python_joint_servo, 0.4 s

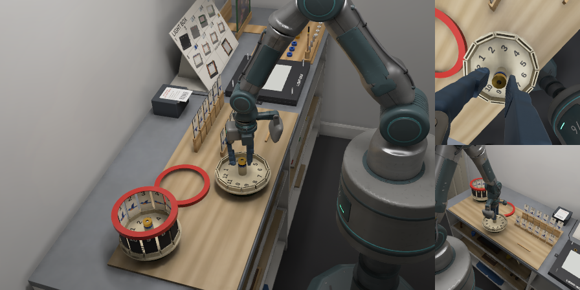R joints 15 30 124 0 25 -108, 456 -110 116, 0 0 -100, -100 -6 0, 36. Torso joints 260. Base. Camera 455 1032 1175, 6 -75 -65, -100 -2 -7
arm.servo_j([0.253, 0.528, 2.167, -0.003, 0.441, -1.878])
arm.gripper.move(0.036)
torso.move(0.260)
base.move(0.000, 0.000, 0.000)

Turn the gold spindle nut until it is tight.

arm.servo_j([0.274, 0.538, 2.143, -0.004, 0.454, -2.712])
